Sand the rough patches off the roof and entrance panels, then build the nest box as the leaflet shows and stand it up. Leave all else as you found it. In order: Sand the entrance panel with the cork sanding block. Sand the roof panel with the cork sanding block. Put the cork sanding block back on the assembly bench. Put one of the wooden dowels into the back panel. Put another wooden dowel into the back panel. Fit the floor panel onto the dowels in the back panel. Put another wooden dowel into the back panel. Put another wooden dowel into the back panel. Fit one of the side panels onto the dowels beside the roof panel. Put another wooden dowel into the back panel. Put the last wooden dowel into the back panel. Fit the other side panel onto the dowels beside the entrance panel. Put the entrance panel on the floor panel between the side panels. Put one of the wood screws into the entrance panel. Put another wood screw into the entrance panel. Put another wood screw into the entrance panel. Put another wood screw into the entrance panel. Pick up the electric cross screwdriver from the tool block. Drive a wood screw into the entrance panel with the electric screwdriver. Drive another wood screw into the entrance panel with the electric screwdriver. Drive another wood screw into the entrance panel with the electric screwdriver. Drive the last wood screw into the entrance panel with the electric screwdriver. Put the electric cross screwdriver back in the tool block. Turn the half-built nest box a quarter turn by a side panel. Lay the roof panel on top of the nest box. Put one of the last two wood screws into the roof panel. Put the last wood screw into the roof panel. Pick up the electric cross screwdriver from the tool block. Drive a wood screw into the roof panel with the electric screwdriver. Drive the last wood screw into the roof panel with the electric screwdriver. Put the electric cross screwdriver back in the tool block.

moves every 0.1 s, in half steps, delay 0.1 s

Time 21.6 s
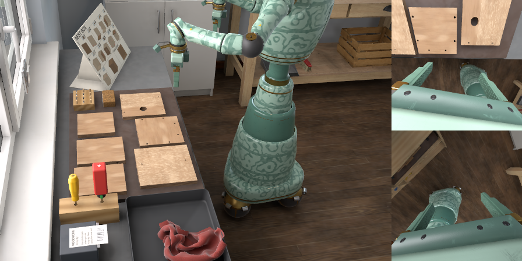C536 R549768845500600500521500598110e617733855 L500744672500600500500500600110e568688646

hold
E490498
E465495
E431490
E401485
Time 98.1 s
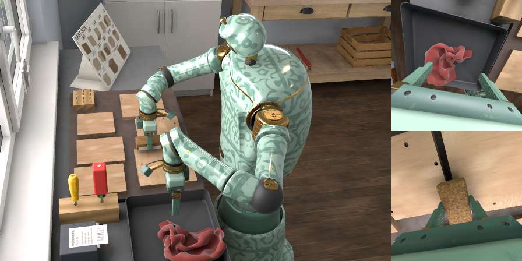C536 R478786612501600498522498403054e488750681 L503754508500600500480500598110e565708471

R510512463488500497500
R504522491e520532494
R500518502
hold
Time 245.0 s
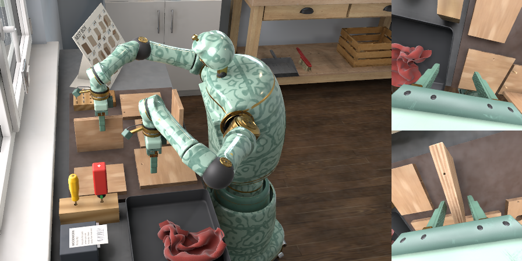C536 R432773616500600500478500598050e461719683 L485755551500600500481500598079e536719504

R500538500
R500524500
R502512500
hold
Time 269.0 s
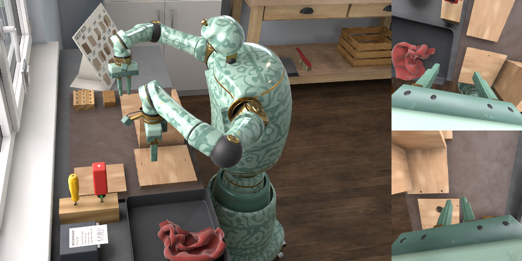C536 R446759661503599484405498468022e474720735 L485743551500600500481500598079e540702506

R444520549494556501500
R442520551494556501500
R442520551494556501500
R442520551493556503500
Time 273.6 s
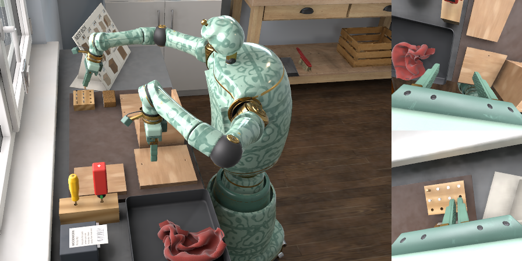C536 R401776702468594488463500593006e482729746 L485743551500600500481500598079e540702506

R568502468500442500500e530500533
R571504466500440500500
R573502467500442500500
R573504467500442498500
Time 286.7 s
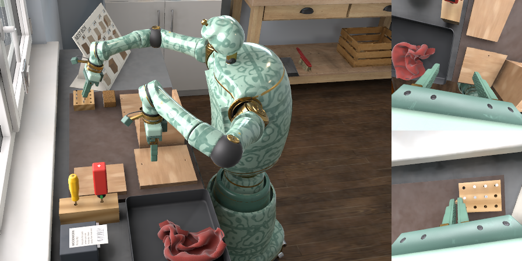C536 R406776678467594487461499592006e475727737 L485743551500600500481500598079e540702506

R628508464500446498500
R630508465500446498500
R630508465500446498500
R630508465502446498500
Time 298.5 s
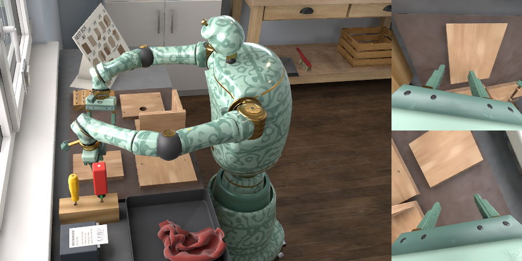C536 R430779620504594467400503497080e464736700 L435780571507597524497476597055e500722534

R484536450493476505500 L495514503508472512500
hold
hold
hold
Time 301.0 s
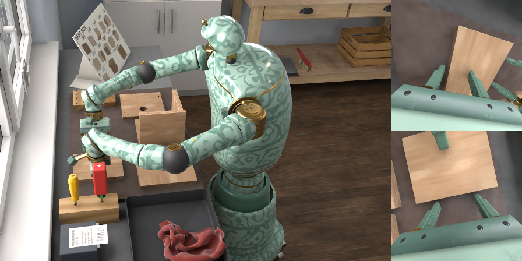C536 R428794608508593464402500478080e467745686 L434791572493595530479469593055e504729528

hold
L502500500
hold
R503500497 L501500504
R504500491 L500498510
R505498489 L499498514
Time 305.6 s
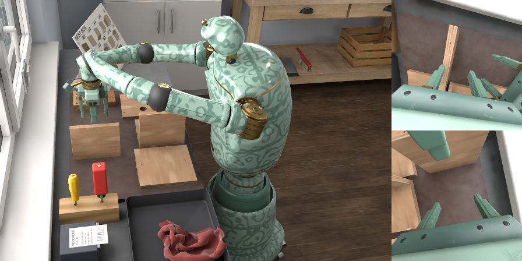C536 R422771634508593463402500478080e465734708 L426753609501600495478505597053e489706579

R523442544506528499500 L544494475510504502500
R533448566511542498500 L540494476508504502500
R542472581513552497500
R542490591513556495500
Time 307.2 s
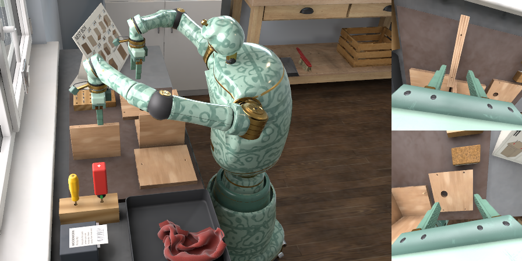C536 R458756702498600498475501597080e500715761 L432752605500600500480500598049e491704564

R514498521
R503500503502502498500
hold
hold
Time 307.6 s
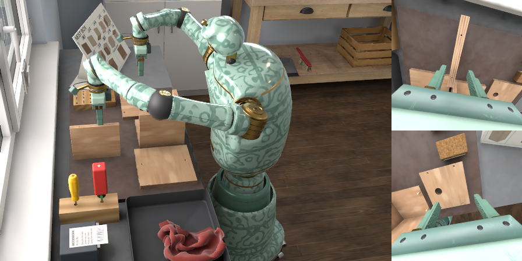C536 R459755704499600500480500598080e502715762 L432752605500600500480500598049e491704564

L495532493500498500500
L489568485502496500500
L490588488502496500500
R500498500 L497584495
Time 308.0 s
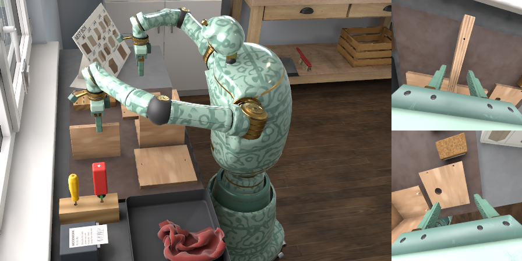C536 R459755704500600500480500598080e502715762 L430764603500600500478500598049e490711562

L502574500
L502560500
L500542498
L500526500
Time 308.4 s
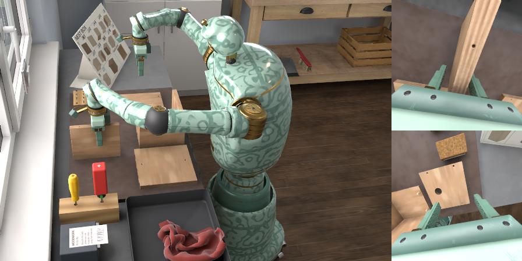C536 R459755705500600500480500598080e502715762 L431776603500600500478500598049e489717561

L502512500
hold
hold
L502504500500500500460
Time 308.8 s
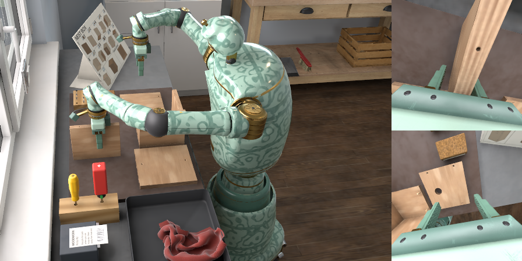C536 R459755705500600500480500598080e502715762 L430778603500600500478500598049e489719560

L502504500500500500460
L502504500500500500460
hold
hold
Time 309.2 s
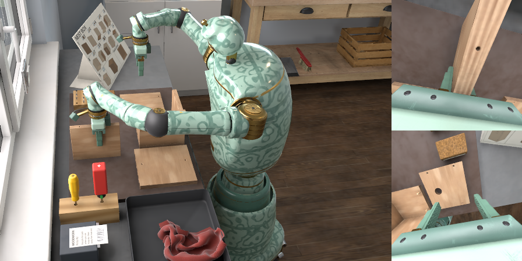C536 R459755705500600500480500598080e502715762 L431778603500600500478500598018e489719560

hold
L502460500
L502424500
L502430500
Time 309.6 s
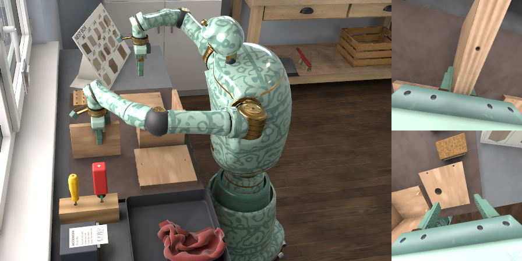C536 R459755704500600500480500598080e502715762 L430774603500600500478500598018e489718560

L502466500
hold
hold
L502496500 B500499500
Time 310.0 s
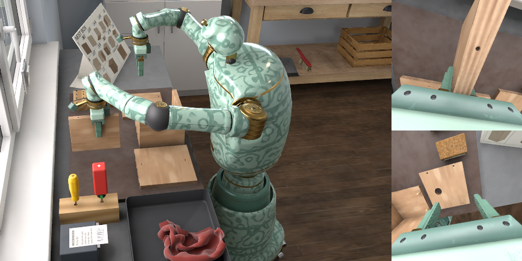C536 R459755704500600500480500598080e502715762 L430768603500600500478500598018e490713561

B501492499
B501479497
B502467495
B502462494
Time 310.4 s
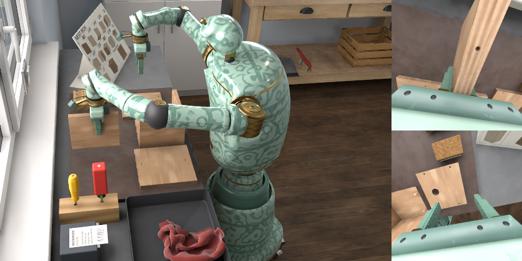C536 R458755713500600500481500598080e500715770 L428768612500600501479499598018e487713569

B502466495
B501476497
hold
hold
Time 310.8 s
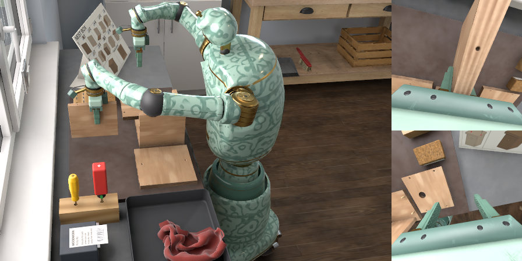C536 R456756725500600499482500598080e499715781 L425768624500600500480500598018e484713580

hold
hold
hold
hold
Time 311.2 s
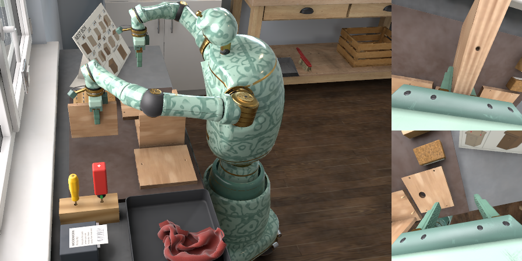C536 R456755724500600500482500598080e499715781 L425768624500600500480500598018e484713580

hold
L514496513500524500500
L527494528500546500500
L534494533500558500500
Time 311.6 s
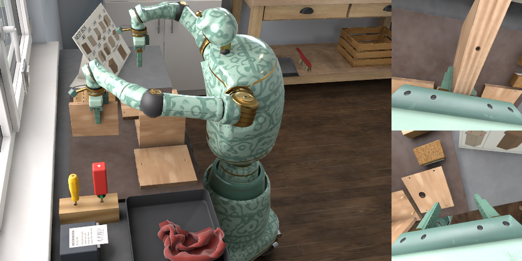C536 R456755724500600500482500598080e499715781 L428767626500600500496500600018e484713579

L534494533500558500500
L533494531500556500500
L530494533500556500500
L532494533500558500500
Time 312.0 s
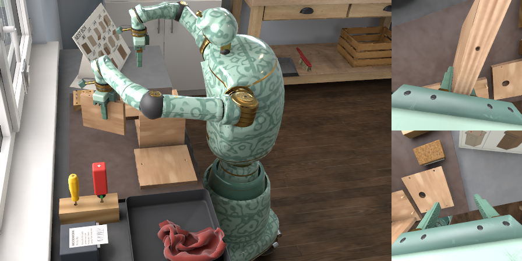C536 R456755724500600500482500598080e499715781 L434767632500600500533500595018e484714579

L532494533500556500500
L532494533500556500500
L532494533500556500500
L532494533500558500500
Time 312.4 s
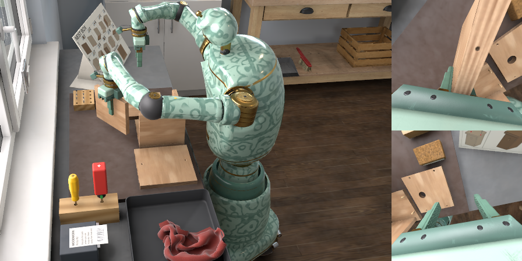C536 R456755724500600500482500598080e499715781 L441766640500600500572500569018e483717581

L532494533500556500500
L532496533500556500500
L533496531500556500500
L533494531500556500500
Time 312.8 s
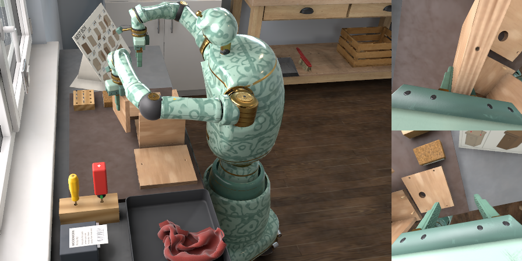C536 R456755724500600500482500598080e499715781 L448766646500600500594500534018e482719583

L532494533500556500500
L532494533500556500500
L532494533502556500500
L530494533502556500500
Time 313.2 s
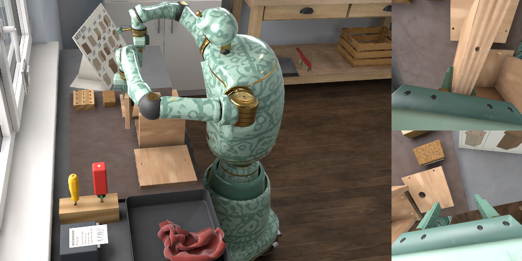C536 R456755724500600500482500598080e499715781 L454765652500600500600500498018e482721586

L532494533500558500500e497520526
L532494533500558500500
L530494533500556500500
L532496533500556500500
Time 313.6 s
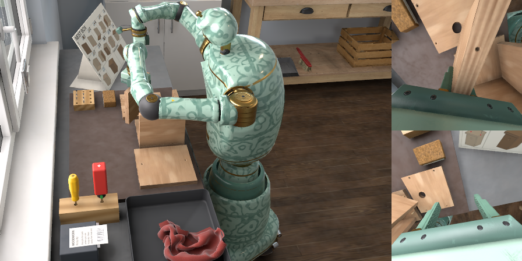C536 R456755724500600500482500598080e499715781 L460764659500600500590500457018e482724591

L534494533500556500500
L533494531500556500500
L532494533500556500500
L530496533500556500500
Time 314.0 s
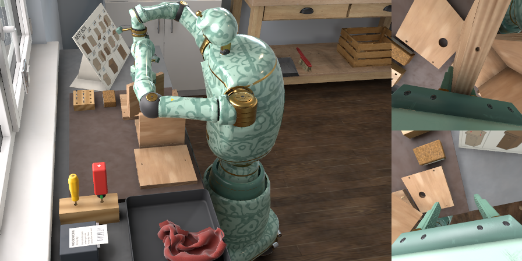C536 R456755724500600500482500598080e499715781 L468763667500600500561500421018e482727598

L532496533500556500500
L531504531500554500500e503508525
L529512528502548498500e502502519
L517510516502530498500e500500510
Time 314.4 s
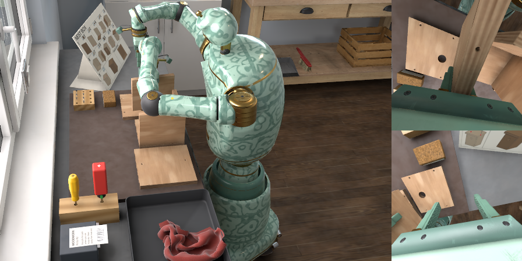C536 R456755724500600500482500598080e499715781 L474765673500600500526500403018e482729604

L507502505500510500500
hold
hold
L504500478
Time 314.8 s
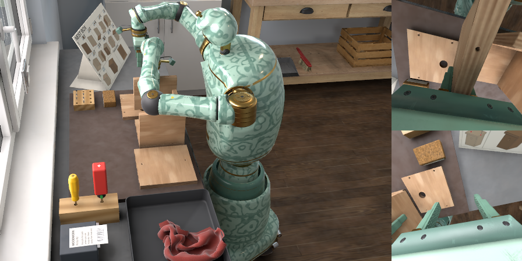C536 R456755724500600500482500598080e499715781 L475765674500600500521500402018e482729604

L506504458502498500500
L509506447
L508504451502498500500
L506508471
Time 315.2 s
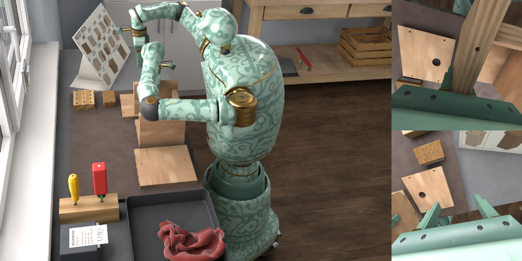C536 R456755724500600500482500598080e499715781 L476767666500600501522501402018e482730597

L504514489
L502520498
L500520500
hold
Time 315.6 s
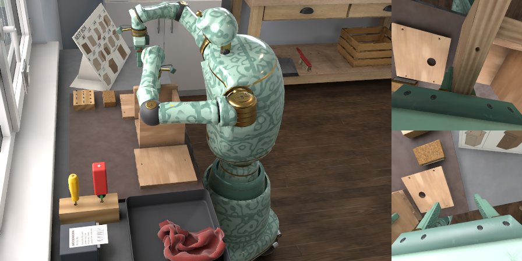C536 R456755724499600500482500598080e499715781 L476769663500600501523501403018e482732593

hold
L500516500
L498496500500500498500
hold
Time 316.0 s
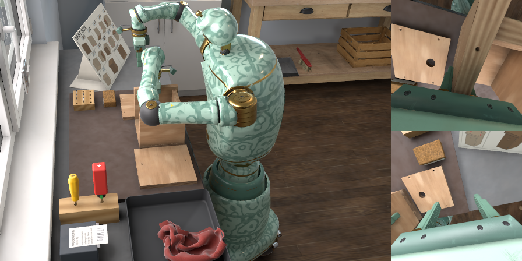C536 R456755724500600500482500598080e499715781 L476770663501600500523500403018e482732593

hold
hold
hold
L502504500
L502516500
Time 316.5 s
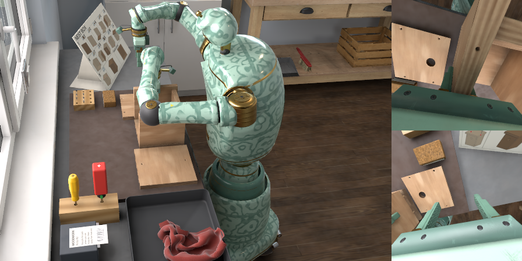C536 R456755724500600500482500598080e499715781 L476770663501600501523500403018e482732593

L502524498
L502530498500500500500
L500530500499500506500
L498526500498500512500
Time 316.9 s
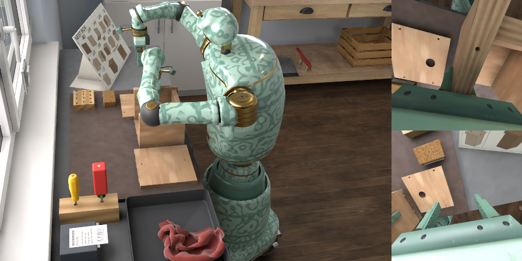C536 R456755724499600500482500598080e499715781 L476771663500600500523500403018e482733593

L496524499498500512500
L496524497498500508500
L500524498503500496500
L504524501505500485500
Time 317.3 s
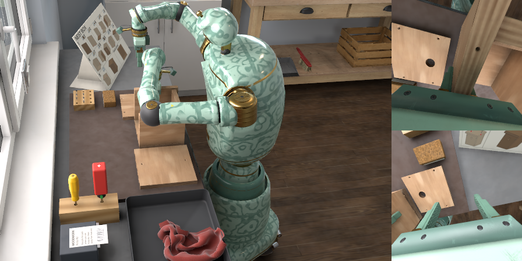C536 R456755724499600500482500598080e499715781 L476772663500600500523500403018e482733593

L506522501505500483500
R498500500 L506522501
L504522501504500493500
L502522500500500500500
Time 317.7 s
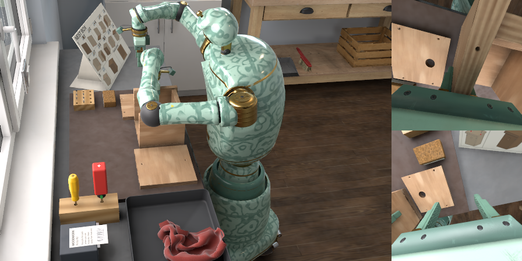C536 R457755724499600500482500598080e499715781 L476772663501600500523500403018e482733593

hold
hold
hold
L500524498499500506500e504528499
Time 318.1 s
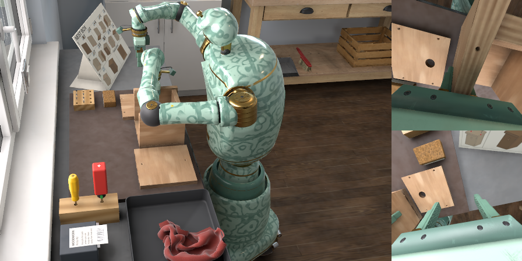C536 R456755724499600500482500598080e499715781 L476772663500600500523500403018e482733593

L498526498498500512500e504526501
L496526499497500514500e502520500
L498526500498500510500
L500526500501500496500
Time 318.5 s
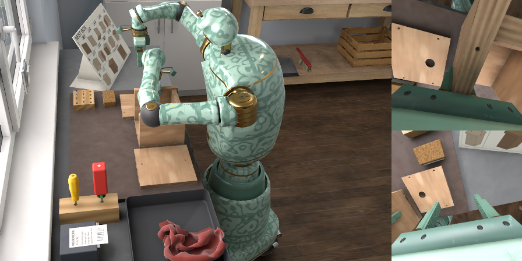C536 R456755724499600500482500598080e499715781 L476772663499600500523500403018e482734593

L504526501505500485500
L506524499505500483500
L506524501
L504524501504500493500
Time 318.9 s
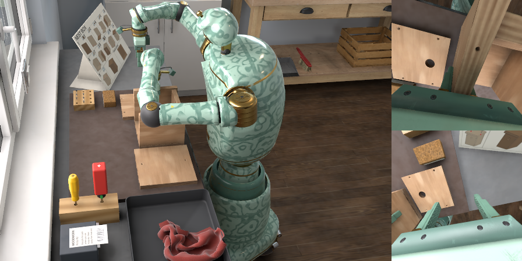C536 R456755724499600500482500598080e499715781 L476772663501600500523500403018e482734593

L502524500502500498500
L502524500500500500500
hold
hold
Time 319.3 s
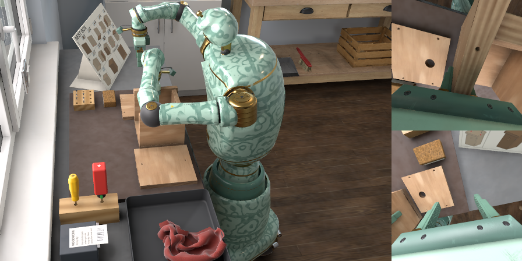C536 R456755724499600500482500598080e499715781 L476772663500600500523500403018e482734593

hold
L500524498499500506500
L498526498498500512500
L496526499498500512500
L498526500498500510500
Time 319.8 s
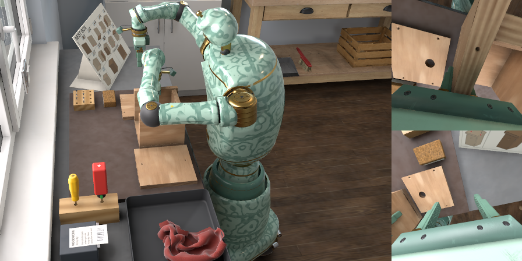C536 R456755724499600500482500598080e499715781 L476772663499600500523500403018e482733593

L500526500501500496500
L504526501505500485500
L506524499505500483500
hold
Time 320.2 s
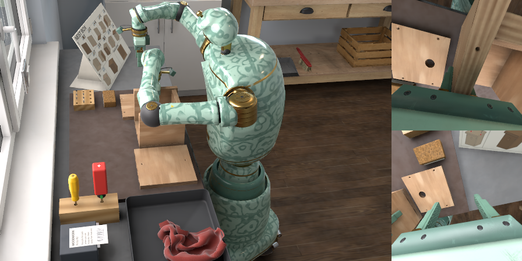C536 R457755724499600500482500598080e499715781 L476772663501600500523500403018e482734593

L504524501504500493500
L502524500500500498500
L502524500500500500500
hold
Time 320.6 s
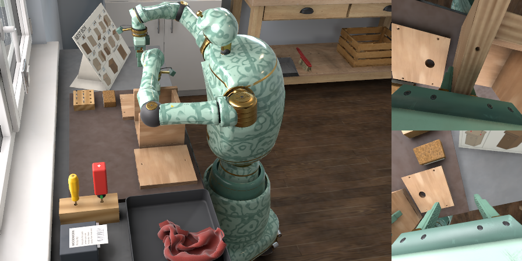C536 R456755724499600500482500598080e499715781 L476772663500600500523500403018e482733593

hold
hold
L500526498499500506500e504530499
L498526498498500512500e504528501
L496526499497500514500e504522499
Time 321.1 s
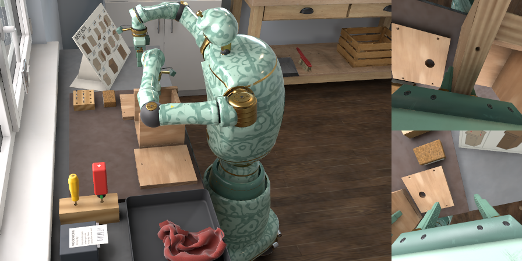C536 R456755724499600500482500598080e499715781 L476772663500600500523500403018e482734593

L498526500498500510500e502520498
L500526500500500498500
L504526501505500485500
L506526499505500483500
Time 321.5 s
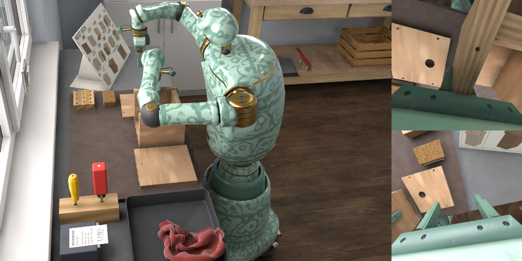C536 R456755724499600500482500598080e499715781 L476773663501600500523500403018e482735593

hold
L504524501504500493500
L502524500500500498500
L502524500500500500500
hold
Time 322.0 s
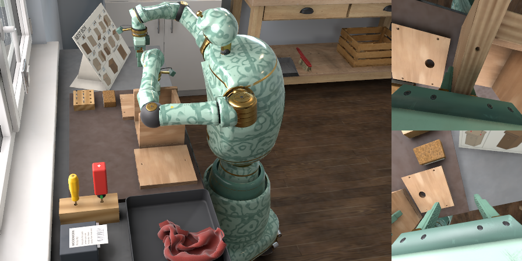C536 R456755724499600500482500598080e499715781 L476773663501600500523500403018e482734593

hold
hold
L500526498499500506500
L498526498498500512500
L496526499497500514500
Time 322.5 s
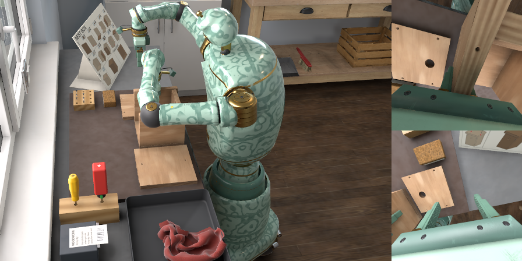C536 R456755724499600500482500598080e499715781 L476773663500600500523500403018e482734593

L498526500498500510500
L500526500503500496500
L504526501505500485500
L504526501505500483500
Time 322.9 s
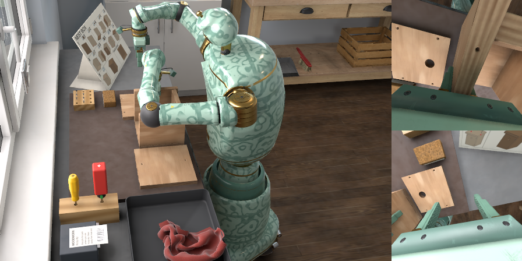C536 R456755724499600500482500598080e499715781 L476773663500600500523500403018e482734593

hold
L504524501504500493500
L502524500500500498500
hold
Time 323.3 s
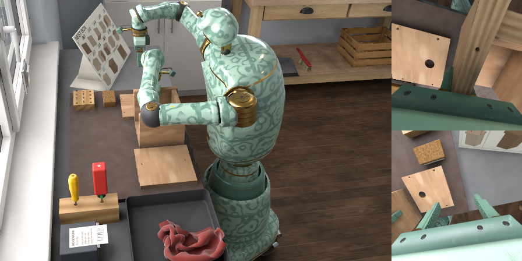C536 R456755724499600500482500598080e499715781 L476773663501600500523500403018e482734593

L500524498502500498500
hold
L500524500
hold
